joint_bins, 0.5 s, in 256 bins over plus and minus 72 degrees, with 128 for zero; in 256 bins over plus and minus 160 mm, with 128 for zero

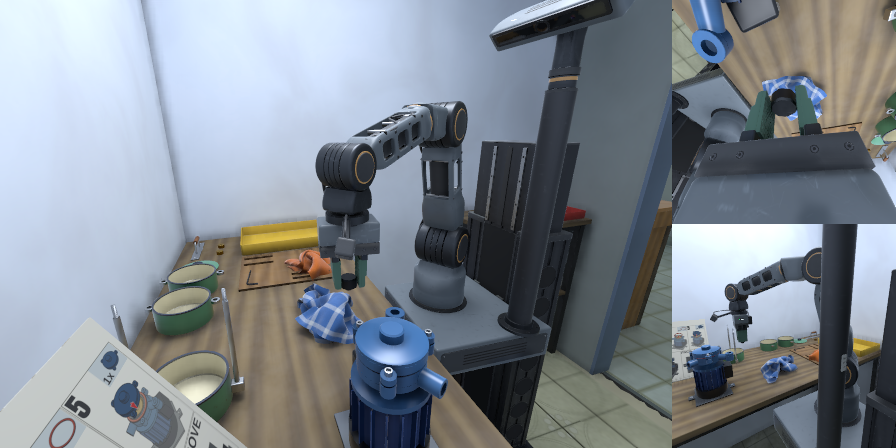R joints -35 6 100 0 75 -48, 388 231 204, -1 -1 -100, 99 -11 -1, 29. Torso joints 377. Base. Camera 510 679 445, -21 -93 -30, -97 23 -2

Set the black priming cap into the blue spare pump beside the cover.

109 129 127 128 128 118 1 128 128 128 128
